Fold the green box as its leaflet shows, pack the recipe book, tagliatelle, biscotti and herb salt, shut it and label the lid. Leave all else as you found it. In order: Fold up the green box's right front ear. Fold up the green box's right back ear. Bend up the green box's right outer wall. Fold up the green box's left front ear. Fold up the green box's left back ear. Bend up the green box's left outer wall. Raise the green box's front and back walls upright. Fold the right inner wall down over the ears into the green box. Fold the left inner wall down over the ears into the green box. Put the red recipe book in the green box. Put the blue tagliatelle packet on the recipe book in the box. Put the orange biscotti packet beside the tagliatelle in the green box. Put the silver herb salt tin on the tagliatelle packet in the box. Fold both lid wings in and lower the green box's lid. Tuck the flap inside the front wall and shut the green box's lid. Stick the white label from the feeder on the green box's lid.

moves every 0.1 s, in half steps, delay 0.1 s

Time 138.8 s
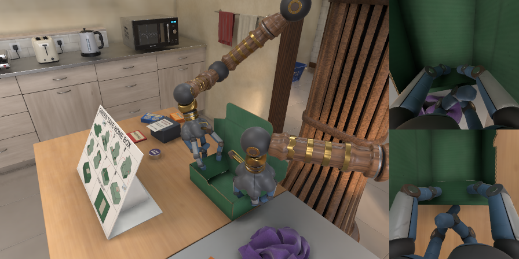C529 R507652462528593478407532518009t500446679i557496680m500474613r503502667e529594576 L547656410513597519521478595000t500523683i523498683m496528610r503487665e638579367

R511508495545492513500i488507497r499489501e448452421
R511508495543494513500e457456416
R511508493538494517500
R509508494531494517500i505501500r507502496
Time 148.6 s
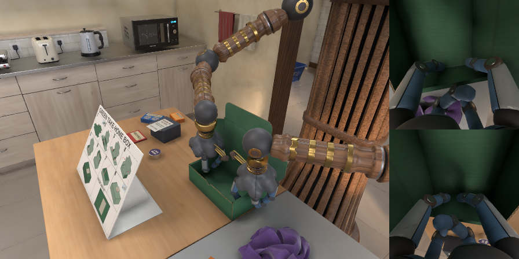C529 R509655462504596528402499518000t500473684i526497682m499472609r500510667e511573545 L548657409513597520522478595004t500552681i541495683m500528607r495488673e638580367

Lt500501500
Lm500495514
Rt500496498i507500500m502502506r494501506 Lm504495514
Rt500489500m503503510r493499506 Lm505496512
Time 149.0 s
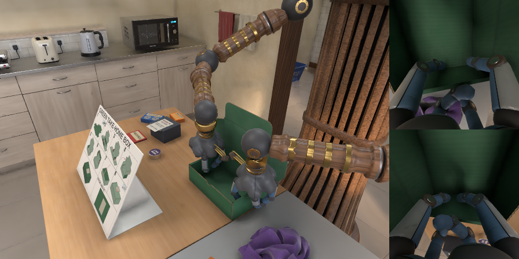C529 R509655462504596528402499518000t500473684i526497682m499473609r500510667e511573545 L548657409513597520522478595009t500555681i541497684m497526613r495488673e637580367

Rt500487501i507501500m504505514r491498507 Lm506496511
Rt500487500i507505500m505504514r493499506 Lm506497510
Rt500487499i507507499m505504514r499500501 Lm506498509
Rt500487499i507510499r502501499 Lm506499507
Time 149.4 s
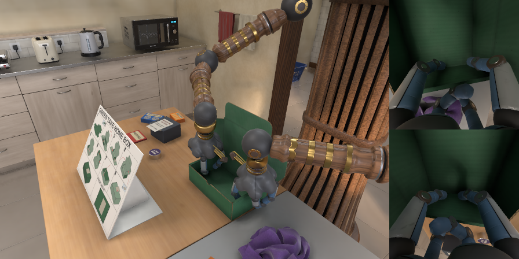C529 R507657463503596529402497517000t500460684i533495682m499470601r492508674e511573545 L548657409513597520522478595010t500555681i541497684m498525614r495488673e638580367

Rt500490497i508510500m505504514 Lm506499505
Lm505500504
Lm505500503
Lm505500502
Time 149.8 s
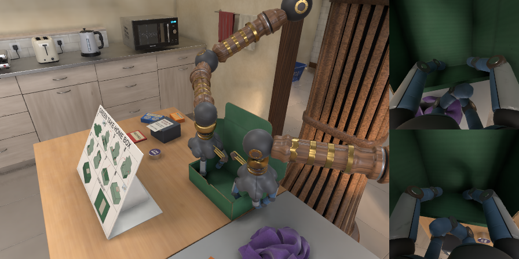C529 R507657463502596529401497517004t500447681i543502682m500470599r494509673e511573545 L548657409513597520522478595009t500555681i541497684m499526614r495488673e639580367

Lm505500501
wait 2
R505500505501500498500 L492478510498500499500m505499502
R503470505495502497500 L492448508496500501500
R498438507476504494500t500494499i497492501m499504512e494492562 L492424500494496508500e499470480
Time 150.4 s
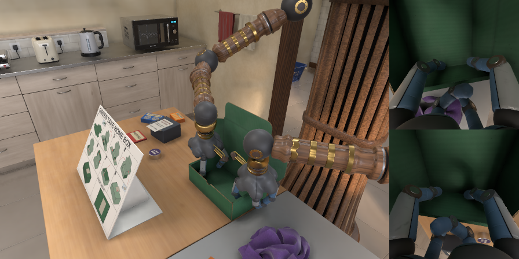C529 R508655463503596528401498517006t500446681i544505682m502472608r494509673e511573548 L547654409512597520522478595010t500555681i541497684m503526615r495488673e639579366

R495410512458506490500i496488501m496503507e499494604 L499410488491494515500t500496500i501501498m498500499r500504501e517464471
R483402523454506491500t500502499i499493499m496501501r501496501e508500614 L506410469490494515500t500493499i506502499m496500499r500508502e527466470
R468412533462504496500t500509499i503500498m499499498r501494501e513500602 L513422449489496513500t500492499i507502499r500509502e529466469
R444434552482502501500t500511499i506504498r501493501e504484578 L521442422489498505500t500494499i505502498r500507501e533462468
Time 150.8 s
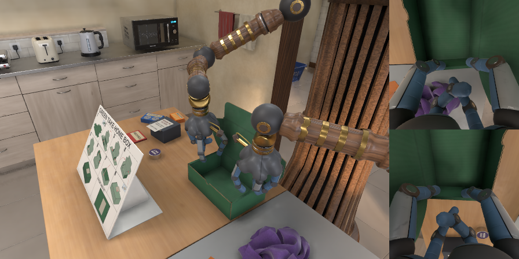C529 R505639464509600503402508520014t500442680i541495683m500475616r494509674e510573566 L546638406502599514520485597007t500552681i541498682m502525614r495492674e643573361

R423452568500502506500t500508500i504503498r500495501e494466555 L527458400489500499500i502501498e533458468
R412460575506500509500t500505500i501502498r500497501e490456546 L531464390489500497500t500498499i500500497r500502500e535456470
R417462576507500511500r500498501e490456542 L532464394489500497500i499500498e536458474
R429466568507500511500e492462533 L530468411489500497500r500501500e529464478
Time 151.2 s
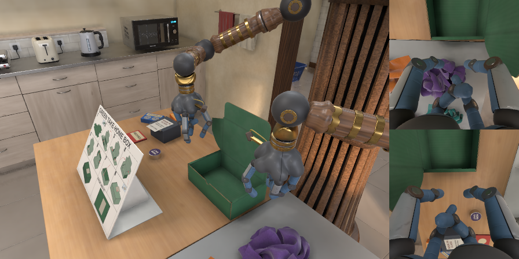C529 R489627477505600496402506520001t500454679i545499680m500474614r494501675e510566582 L552627385500600506520494598001t500546679i546500680m500525614r495499675e653564354

R445472556506500509500t500501500e494470522 L525474431489500499500e521470484
R469484531 L515486463
L503496489
R502502499 L500502500
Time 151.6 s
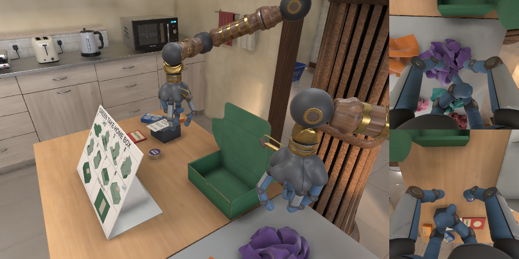C529 R476621489499600500402500520000t500455679i544500679m500474614r494500676e509560588 L557621369501600500520500598000t500545679i545500679m500525614r495499675e659558350

hold
B501499501
B506492509
B515481524
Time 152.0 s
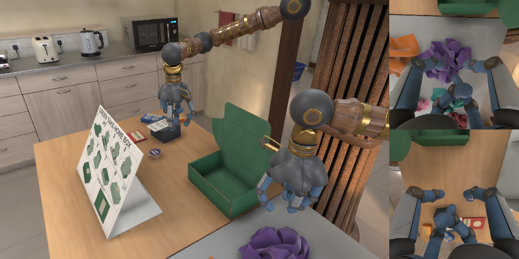C529 R476621489499600500402499520000t500455679i544500679m500474614r494500676e509560588 L557621369501600499519500598000t500545679i545500679m500525614r495500675e659558350

B524471536
B526468539
B522472533
B513483520
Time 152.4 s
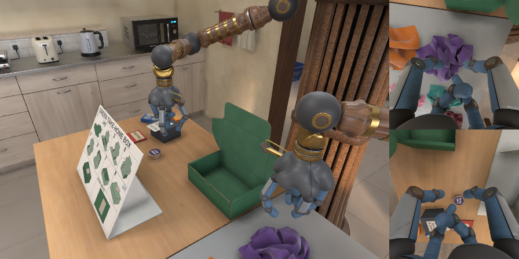C529 R464622474500600500400500509000t500455679i544500679m500474614r494500676e484560575 L557622364502600500509500600000t500545679i545500679m500525614r495500675e661558357

hold
L516494500
hold
hold
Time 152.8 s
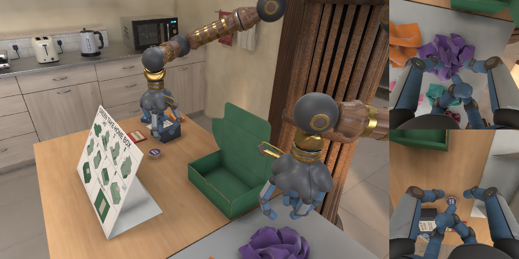C529 R463621472499600500400499507000t500455679i544500679m500474614r494500676e482560575 L558621364502600499507501600000t500545679i545500679m500525614r495500675e662558358

hold
hold
hold
hold
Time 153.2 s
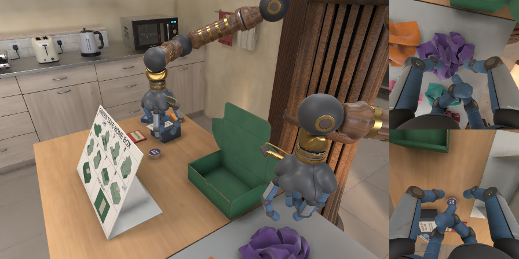C529 R463622471499600500400499507000t500455679i544500679m500474614r494500676e482560574 L559621363502600500507500600000t500545679i545500679m500525614r495500675e662558358

hold
hold
Rt500503500i497500500m500537551r466500503
Rt500498500i503500500m500563563r463500504
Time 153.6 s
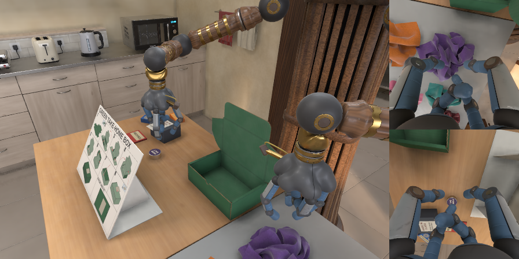C529 R463621471499600500400499507000t500455679i544500679m500474614r494500676e482560574 L559621363502600499507500600000t500545679i545500679m500525614r495500675e662558358

Rt500492500i508500500m500568554r461500504
Rt500485500i515500500m500561525r474500501
Rt500483500i518500500m500534508r476500500
Rt500482500i519500500m500530503r478500499
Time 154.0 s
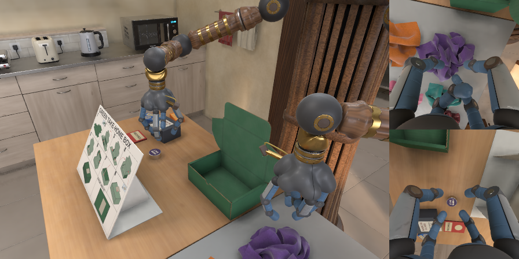C529 R463621471499600500400499507071t500448679i551500679m500539676r455500680e482560574 L559621363502600500507500600000t500545679i545500679m500525614r495500675e662558358

Rt500482499i519500499m500524500r476500499
Rt500482500i519500500m500523500r478500500
Rt500482500i519500500m500521500r479500500
R486504518500488500500t500501500i501500500m500501500r499500500
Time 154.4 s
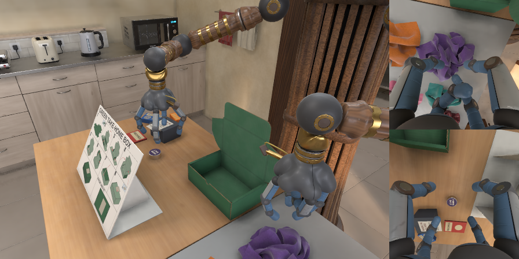C529 R463621471499600500400499507133t500423679i576500679m500575679r425500679e482560574 L559621363502600500507500600000t500545679i545500679m500525614r495500675e662558358

R460514546500466500500t500501499i500500499m500501499r500500499
R438524570500450500500t500498499i503500499m500503499r497500499e504482547
R427528584500440500500t500487500i512500500m500512500r487500500e503474551
R422530587500436500500t500483500i517500500m500517500r483500500e505474548
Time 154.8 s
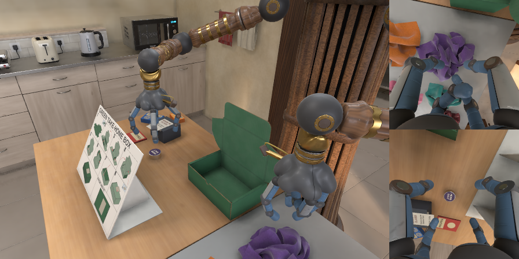C529 R455625480499600500401499484138t500421678i579500679m500579679r422500679e483558581 L559621363502600500507500600000t500545679i545500679m500525614r495500675e662558358

R424530587500436500500r487500500e501466541
R425528584500436500500t500493500i507500500e501466535
R425528582501436502500e503478526
R427530582501438502500e503488518
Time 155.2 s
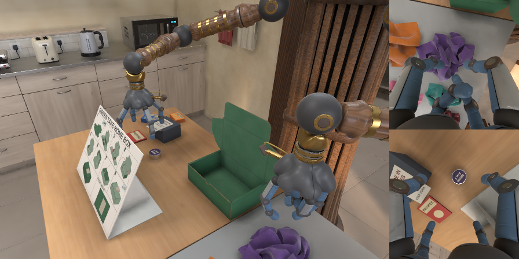C529 R437632499500600500421500438171t500405679i595500679m500595679r405500679e484551592 L559621364502600500507500600000t500545679i545500679m500525614r495500675e662558358

R425528584501438502500e501490512
R427528582501438502500e500492506
R435524573501444502500e498496499
R448520561501454502500e497500495
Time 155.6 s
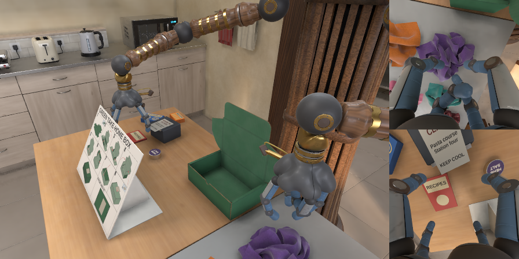C529 R419639517500600500459500409172t500403679i596500679m500595679r404500679e485548596 L559621364502600499507500600000t500545679i545500679m500525614r495500675e662558358

R470510537501472502500
R491502513
hold
hold
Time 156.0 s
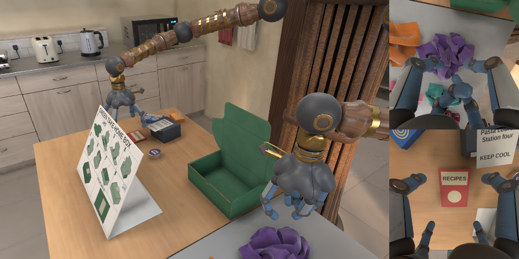C529 R411642525501600499481499402172t500403679i596500679m500595679r404500679e485548597 L558621364502600499507500600000t500545679i545500679m500525614r495500675e662558358

hold
hold
hold
R504496499
hold
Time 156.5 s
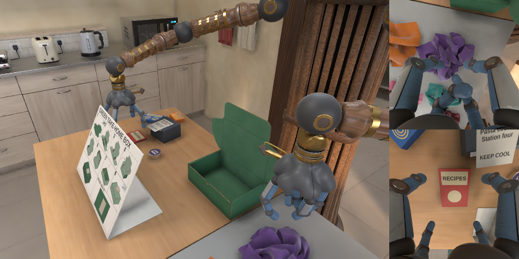C529 R411642525500600500481500402172t500403679i596500679m500595679r404500679e485548597 L558621364502600499507500600000t500545679i545500679m500525614r495500675e662558358

hold
R506524500t500504500i498500500m500499500r501500500
R509554502t500507500i495500500m500495500r505500500
R508568500
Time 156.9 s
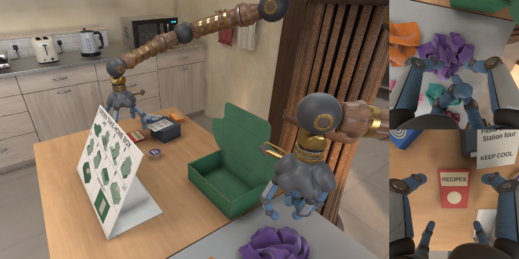C529 R412648525500600500481500402168t500407679i594500679m500594679r406500679e485552596 L559621364502600499507500600000t500545679i545500679m500525614r495500675e662558358

R504564501i495500500m500495500r505500500e502532475
R504552501i495500500m500495500r505500500e498520476
R502536499t500501500i495500500m500495500r505500500e499516480
R502516499t500502500i495500500m500495500r505500500
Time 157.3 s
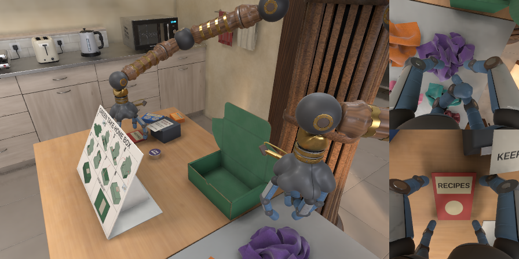C529 R412659525500600500481500402159t500410679i589500679m500589679r411500679e486556593 L558621364502600499507500600000t500545679i545500679m500525614r495500675e662558358

R504502501t500503500i495500500m500495500r505500500
R502496501t500503500i495500500m500495500r505500500
Rt500504500i495500500m500495500r505500500
Rt500504500i495500500m500495500r505500500
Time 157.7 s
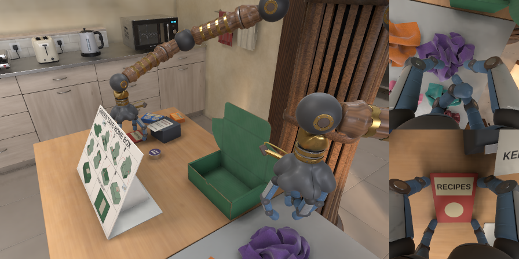C529 R412661525500600500481500402150t500414679i583500679m500583679r417500679e486557592 L559621364502600499507500600000t500545679i545500679m500525614r495500675e662558358

Rt500504500i494500500m500495500r505500500
Rt500504500i494500500m500495500r505500500
Rt500504500i494500500m500495500r505500500
Rt500504500i494500500m500495500r505500500
Rt500504500i494500500m500495500r505500500
Rt500504500i499500500m500499500r506500500
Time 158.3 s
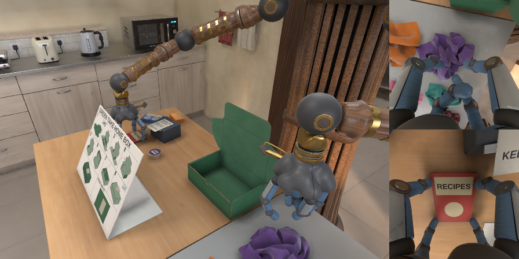C529 R412661525500600500481500402138t500420679i577500678m500578679r421500679e486557592 L559621364502600499507500600000t500545679i545500679m500525614r495500675e662558358

Rt500504500r501500500
Rt500505500
Rt500505500
Rt500505500
Rt500505500
Rt500505500i492499500m500492500r508500500
Rt500517499i474499498m500474498r526500498
Rt500529495i457499492m499457492r543500492
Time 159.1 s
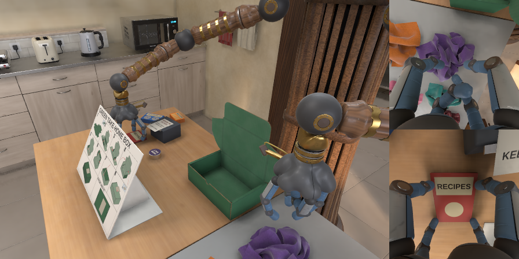C529 R412661525500600500481500402133t500425679i577501678m501577679r423499679e486557592 L559621364502600500507500600000t500545679i545500679m500525614r495500675e662558358

Rt500534493i452498489m498453489r547502489
R502498499
Rt500530494r540509490
Rm489462490
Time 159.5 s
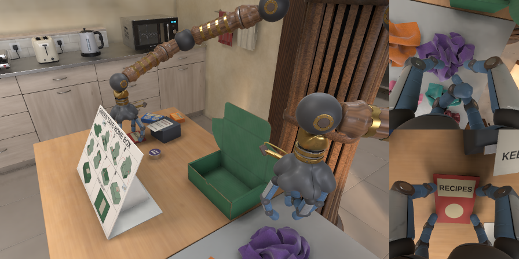C529 R412660525500600500481500402113t500432678i567517678m512565678r435485678e486557592 L559621364502600500507500600000t500545679i545500679m500525614r495500675e662558358

hold
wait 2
R502480499
R499458498
R495428495
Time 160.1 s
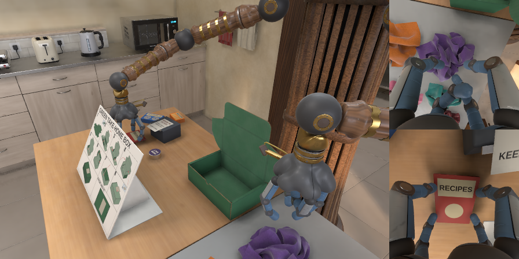C529 R412658525500600500481500402113t500432678i567517678m512565678r435485678e486557593 L558621364502600500507500600000t500545679i545500679m500525614r495500675e662558358

R494406487500502500500e484454500
R515398471500510500500e484452502
R542404454500520500500e488462503
R568422438500530500500e492474500
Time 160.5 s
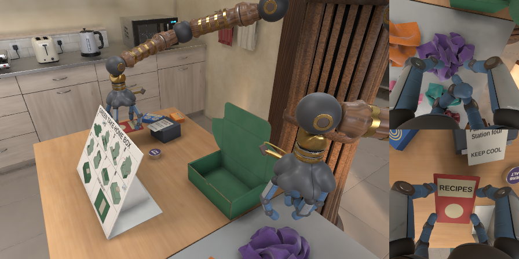C529 R413638521499600500475500403113t500432678i567517678m512565678r435485678e484548596 L558621364502600499507500600000t500545679i545500679m500525614r495500675e662558358

R586440427499536498500e494488493
R597462420499538498500e493504483
R600478417499538498500e493514475
R602490417499538498500e491518465
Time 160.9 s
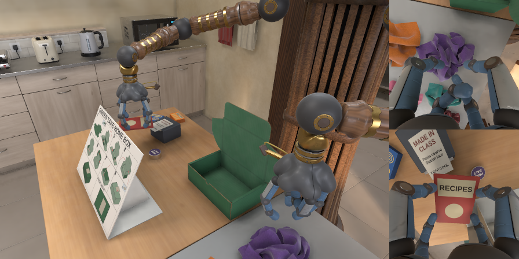C529 R432627505499600500450499414113t500432678i567517678m512565678r435485678e483544597 L559621364502600500507500600000t500545679i545500679m500525614r495500675e662558358

R602494417499538498500e491524457
R604500416499538498500e491530451
R602498417499538498500e489528443
R602498417499538498500e491534436
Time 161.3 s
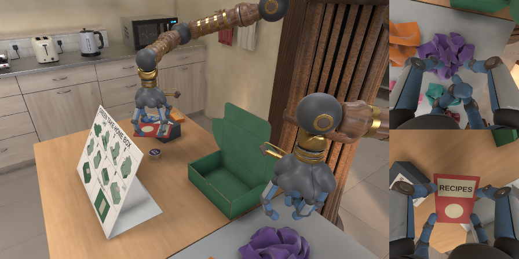C529 R455626487499600500426499433113t500432678i567517678m512565678r435485678e482549589 L559621363502600500507500600000t500545679i545500679m500525614r495500675e662558358

R602498417499536498500e492534432
R602500417499536498500e494534423
R601498419500538500500e497534418
R600498417498538501500e500532415
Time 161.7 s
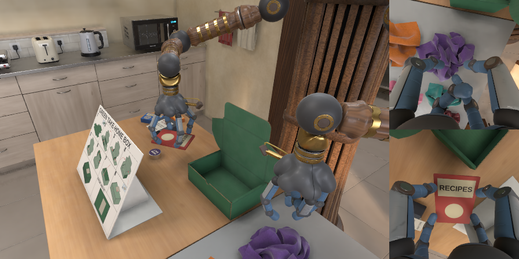C529 R478626468500600501410500457113t500432678i567517678m512565678r435485678e481556575 L559621363502600500507500600000t500545679i545500679m500525614r495500675e662558358

R600500417498536499500e503532410
R601506419499538498500e510536404
R601512419500538500500e517540402
R597524422498538501500e524542405
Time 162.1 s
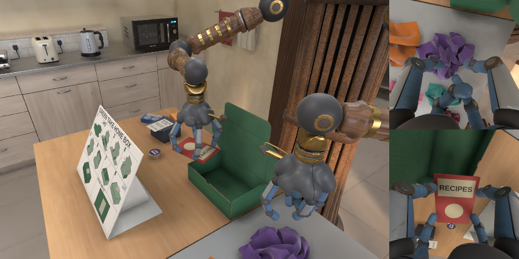C529 R500627450500600501401500485113t500432678i567517678m512565678r435485678e482563555 L559621363502600500507500600000t500545679i545500679m500525614r495500675e662558358

R594536425498536499500e530542411
R577536438498530501500e532538425
R559530455498524501500e528530443
R531516477498514499500
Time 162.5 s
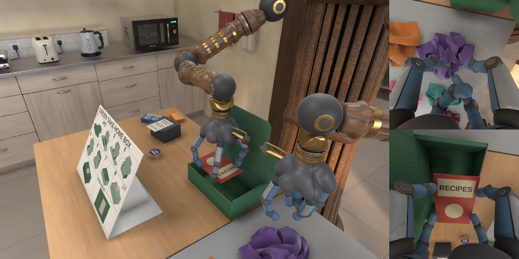C529 R519635435500600501401499511113t500432678i567517678m512565678r435485678e488572535 L559621363502600500507500600000t500545679i545500679m500525614r495500675e662558358

R509504495
hold
hold
hold
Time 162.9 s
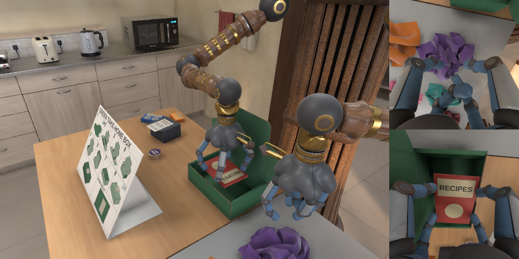C529 R522636433500600500401500515113t500432678i567517678m512565678r435485678e491574532 L559621363502600500507500600000t500545679i545500679m500525614r495500675e662558358

hold
R497498503
R497498505
hold
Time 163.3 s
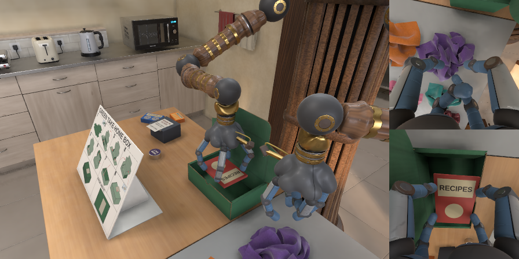C529 R522636433500600500401500515113t500432678i567517678m512565678r435485678e491574532 L559621363501600500507500600000t500545679i545500679m500525614r495500675e662558358

hold
hold
Re492486494
Re481466493
Re477452490
